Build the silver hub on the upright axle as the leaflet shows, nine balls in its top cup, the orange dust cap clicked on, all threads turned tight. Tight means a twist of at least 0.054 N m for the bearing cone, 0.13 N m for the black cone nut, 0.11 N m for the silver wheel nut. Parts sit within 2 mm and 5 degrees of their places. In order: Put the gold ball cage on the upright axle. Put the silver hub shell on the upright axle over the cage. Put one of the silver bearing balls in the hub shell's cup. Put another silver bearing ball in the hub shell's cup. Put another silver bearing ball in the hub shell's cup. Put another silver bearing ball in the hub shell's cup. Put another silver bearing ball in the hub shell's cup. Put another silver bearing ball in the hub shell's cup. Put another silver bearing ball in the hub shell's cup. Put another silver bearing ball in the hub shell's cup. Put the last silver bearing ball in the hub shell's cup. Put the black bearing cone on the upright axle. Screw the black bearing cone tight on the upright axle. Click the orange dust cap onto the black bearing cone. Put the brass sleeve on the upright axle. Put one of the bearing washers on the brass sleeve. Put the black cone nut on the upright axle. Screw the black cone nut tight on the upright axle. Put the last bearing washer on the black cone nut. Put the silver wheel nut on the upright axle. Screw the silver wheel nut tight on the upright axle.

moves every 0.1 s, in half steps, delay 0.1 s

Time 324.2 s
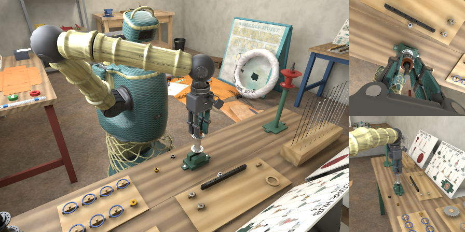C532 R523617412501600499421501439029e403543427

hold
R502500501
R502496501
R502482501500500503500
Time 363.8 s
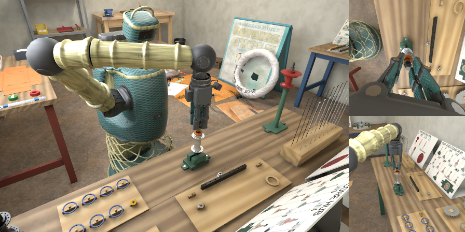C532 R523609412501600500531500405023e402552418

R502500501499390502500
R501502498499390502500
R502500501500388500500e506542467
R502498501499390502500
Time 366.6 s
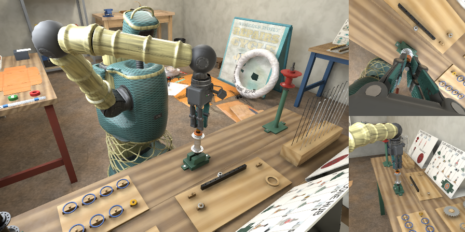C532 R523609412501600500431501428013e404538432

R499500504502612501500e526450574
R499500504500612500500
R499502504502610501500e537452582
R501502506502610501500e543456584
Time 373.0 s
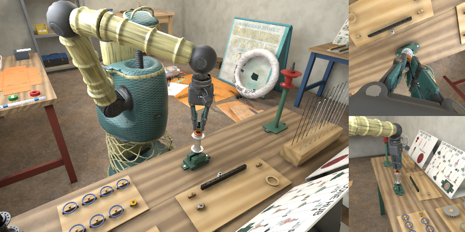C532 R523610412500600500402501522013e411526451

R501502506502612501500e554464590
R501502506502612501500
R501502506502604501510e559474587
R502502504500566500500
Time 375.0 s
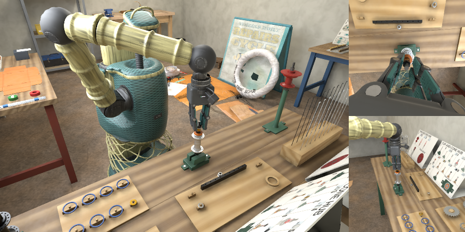C532 R523610412501600499405500467023e407531441

R502500501499390502500
R500500500500390500500e486554436
R500500500500390503500
R498500499499388502500e493552444
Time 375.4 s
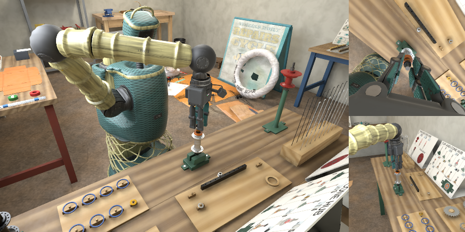C532 R523610412501600500460500408023e403542427

R502500501500390500500
R500500500500390500500e498550453
R500502500499390502500
R502502501499388502500e504546460
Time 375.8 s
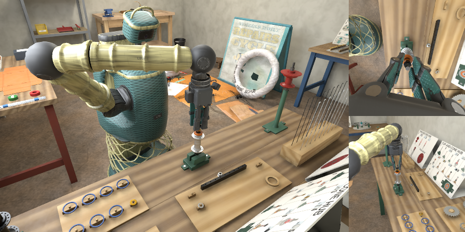C532 R523610412501600500540500408023e402553416

R502500501499388502500
R501500498499390502500e507542465
R502500501499390502500
R502500501500388500500e508540471
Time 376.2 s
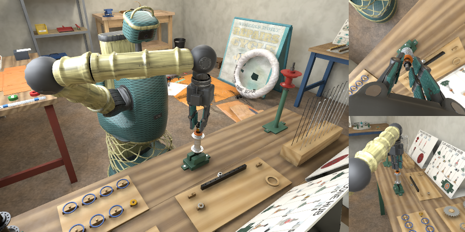C532 R523610412500600500595500468023e403562408

R502500501500388500500
R500500500499388502500e511538473
R502500501499390502500
R502500501499398502484e512534479
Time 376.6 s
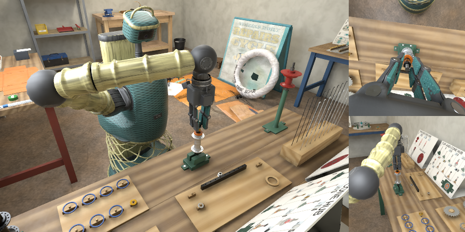C532 R523610412500600500592500539023e405570403

R500500500500436500500
R500500500500486500500
R500500500500540500500
R500500500500578500500
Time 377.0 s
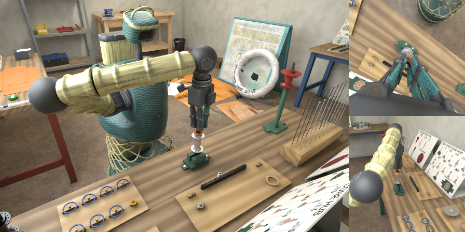C532 R524610412500600500567500574013e406575400

R499500502500598500500e492470519
R499500502501602498500
R499500502501602498500
R499500502500602500500e493468522
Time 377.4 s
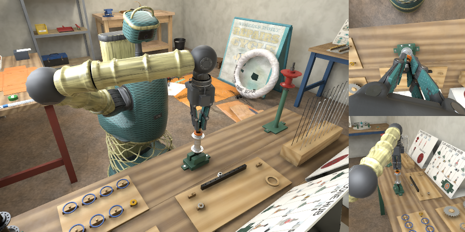C532 R523610412501600501599499513013e404569404

R499500502502602501500
R499500502503600500500
R499500502502602501500e494462531
R499500502502602501500
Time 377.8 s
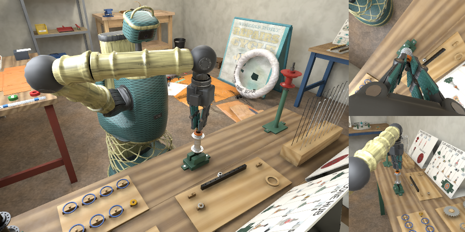C532 R523610412501600501581500441013e403561409

R498500503502600501500e497462533
R498500503500602500500
R498500503500602500500e501458538
R498500503502602501500
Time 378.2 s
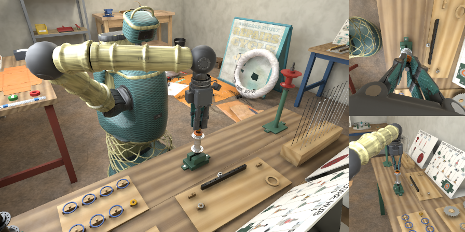C532 R523610412501600500519500402013e402553416

R498500503503602500500
R498500503502600501500e506456548
R498500503502600501500
R498500503502600501500e512454553
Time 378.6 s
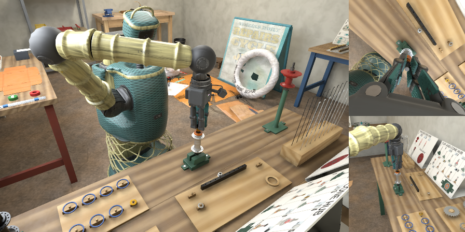C532 R523610412501600500455500411013e403544426

R499500504502602501500
R499500504502600501500e519454560
R499500504500582500500
R498500503500562500500
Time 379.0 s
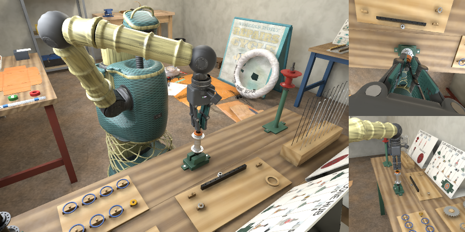C532 R523610412501600500406501465013e406534438

R498500503502552501500e515478537
R499500504502552501500
R499500504502550501500
R499500504500550500500e517478536
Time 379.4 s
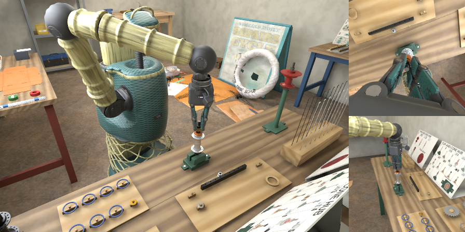C532 R523610412501600500400501506014e409529446

R499500504500552500500
R499500504502552501500
R499500504502550501500e522482537
R499500504502550501500
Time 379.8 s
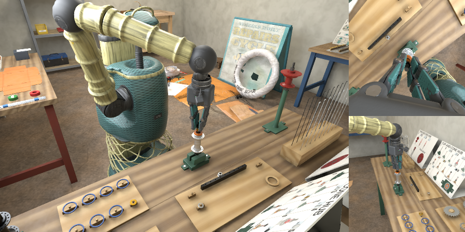C532 R523610412500600499411500546014e413524454

R499500504500552500500
R499500504500548500500e523484538
R499500504502530501500
R499500504502512501500
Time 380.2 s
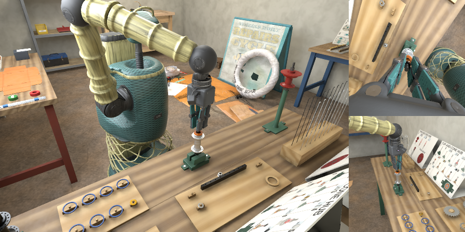C532 R523610412500600499430501571015e417520462

hold
hold
R499498502500500500500
hold
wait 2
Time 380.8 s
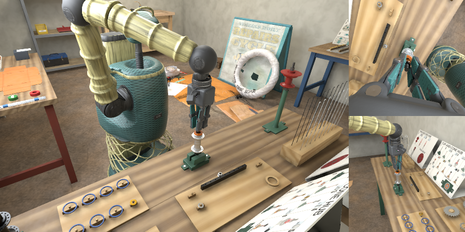C532 R523610412500600499433500575015e418520463

R500500500
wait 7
R500500500500500500510
R500500500500500500508
hold
hold
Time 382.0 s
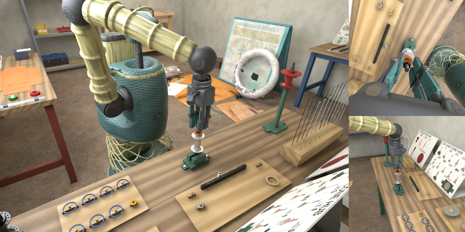C532 R523610412500600500433500575024e418520463

R502496501
R500476503500502500500
R501454506500498500500
R500450503499474502500e484504488
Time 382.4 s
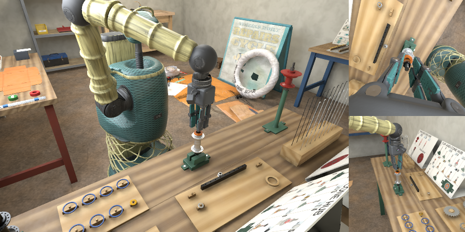C532 R523608412500600500434500575023e418520464

R502460497499446502509e476516459
R505478491502424501500e472528438
R505488494500412500500e473534431
R504492495499408502500e474536429
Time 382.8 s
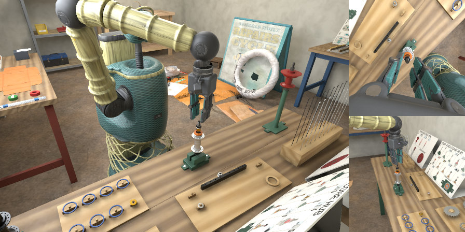C532 R524599412500600500412500547032e413523457

R502492494499408502500e477538432
R505492494500408500500e483540434
R505494494500408500500e488540437
R505494494499406502500e490540441
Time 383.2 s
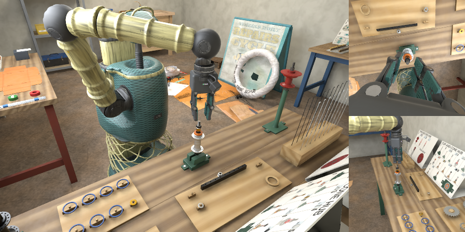C532 R525598410500600499402500480032e408531442

R505494494499406502500e493542444
R505494494500406500500e496542446
R505492494500406500500e498540450
R505492494499406502500e501538453
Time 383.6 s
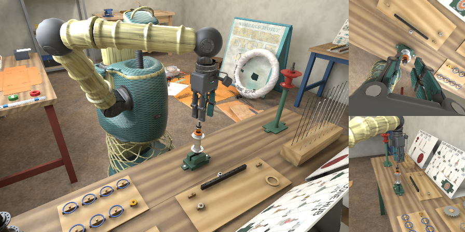C532 R526597409500600499431500428032e406539430

R505494494499408502500e503538457
R505496494499408502500e504538460
R503498492500408500500e504538462
R502506484500418500500e504538462
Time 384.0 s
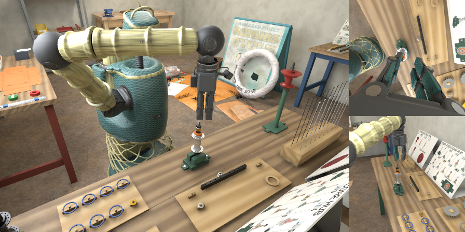C532 R527595407500600500502500400032e407548421

R501518470499436502500e504536465
R497544449500462500500
R494566432500486500500
R492580423
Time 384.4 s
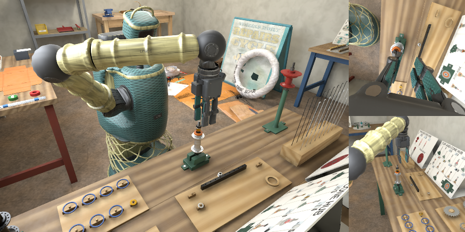C532 R527599401500600500548500412032e407556413

R492578423e493542467
R492578425e493546467
R491578424e496544469
R491578424
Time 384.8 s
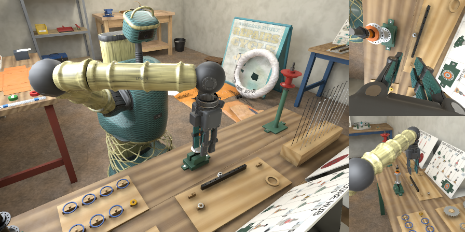C532 R525617384500600501549501413032e406565406

R492578423
R492578425
R493574428e504540475
R493556444e503534480
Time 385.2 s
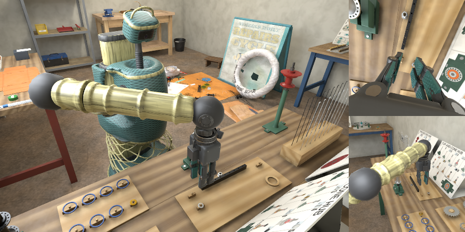C532 R522634368500600501549501413032e406573401

R497536462
R499514484
R500504497
hold
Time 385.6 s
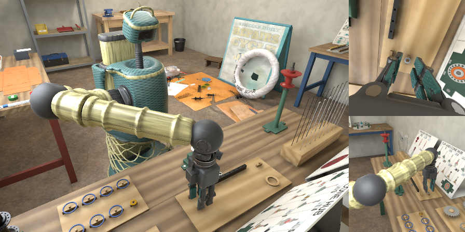C532 R521643359500600501549501413032e407578398

R500500500
hold
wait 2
R502514501
R503530500
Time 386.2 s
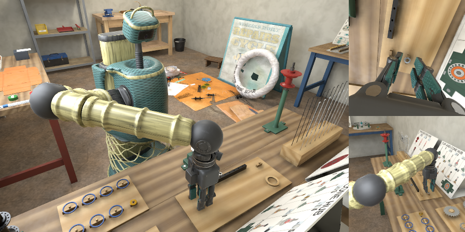C532 R521643359500600500549500413032e407578398

R501532498
R500520500
hold
R502500501
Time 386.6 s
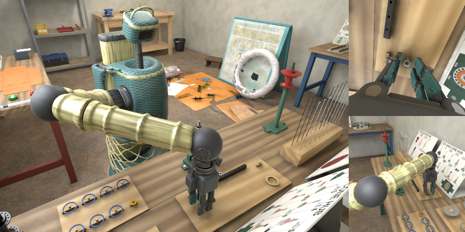C532 R521649358500600500549500413032e407580397

R502500501500500500476
hold
hold
R500498500
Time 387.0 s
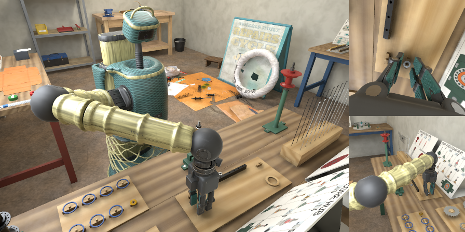C532 R522649359500600500549500413018e407580397

hold
hold
R500498500500500500494
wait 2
R500500503
hold
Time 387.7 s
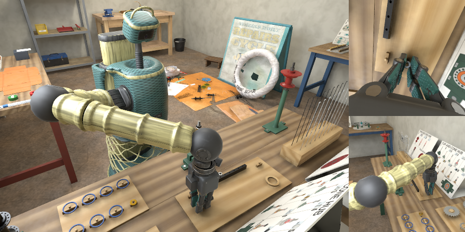C532 R522649358500600500549500413014e407580397

hold
hold
R502474501e498496503
R501448508500498500500e499486507
R504426534500492500500e496474515
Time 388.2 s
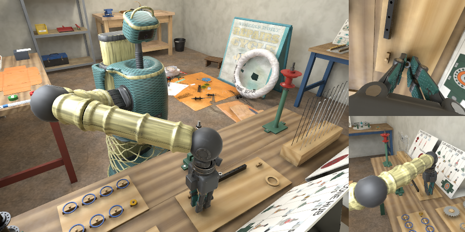C532 R522648358500600501549500413014e407580397

R509420557500484500500e495466519
R511420574499480502500e498466522
R513424581499478502500
R513428584502478501500
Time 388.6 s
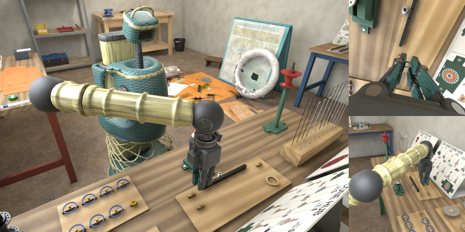C532 R523631369501600500557500418014e406573401

R513426584502478501500
R512426583502478501500e505468519
R513426584500476500500e508470519
R515428582500476500500e510470523
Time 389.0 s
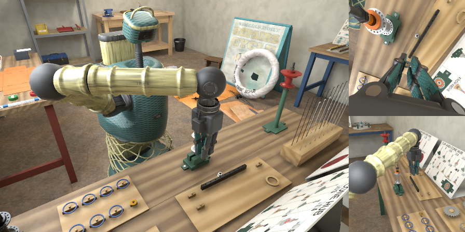C532 R525617384500600500568500427014e407565406

R512430585502478501500e512470524
R502448588502478501500
R494470586502474501500
R487496566502480501500
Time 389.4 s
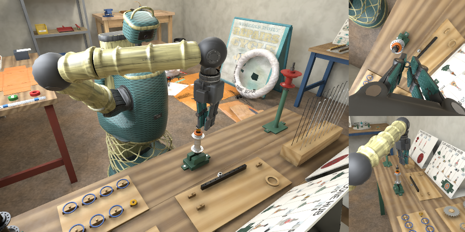C532 R528601404500600500581500441014e408559411

R488512541502488501500
R491514518
R498506506501498498500
hold
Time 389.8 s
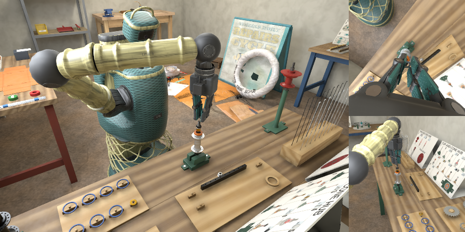C532 R525602414500600500587500450014e406558412

R500500500500500500500
hold
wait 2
R500500497
R496502495
